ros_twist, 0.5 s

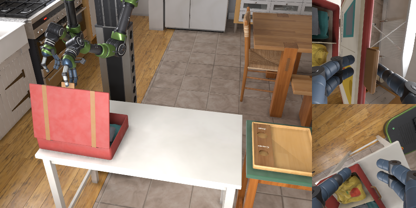R 436 -209 283, 7 0 -100, -92 39 -7, 42, tips 0 -30 146, 12 29 147, -12 29 146. L 761 88 395, 62 18 -76, 77 -1 63, 32, tips 0 25 145, 12 -24 147, -12 -24 147. Base. Camera 2033 859 1232, -80 -21 -56, -24 97 -1

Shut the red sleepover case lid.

right_twist: {linear: {x: 0.000, y: 0.000, z: 0.000}, angular: {x: 0.00, y: 0.00, z: 0.00}}
right_gripper: {position: 0.043}
right_thumb: {thumb_x: 0.000, thumb_y: 0.000, thumb_z: 0.000}
right_index: {index_x: 0.000, index_y: 0.000, index_z: 0.000}
right_middle: {middle_x: 0.000, middle_y: 0.000, middle_z: 0.000}
left_twist: {linear: {x: -0.070, y: 0.001, z: -0.022}, angular: {x: 0.01, y: -0.04, z: 0.00}}
left_gripper: {position: 0.032}
left_thumb: {thumb_x: 0.000, thumb_y: 0.000, thumb_z: 0.000}
left_index: {index_x: 0.000, index_y: 0.000, index_z: 0.000}
left_middle: {middle_x: 0.000, middle_y: 0.000, middle_z: 0.000}
cmd_vel: {linear: {x: 0.000, y: 0.000}, angular: {z: 0.000}}
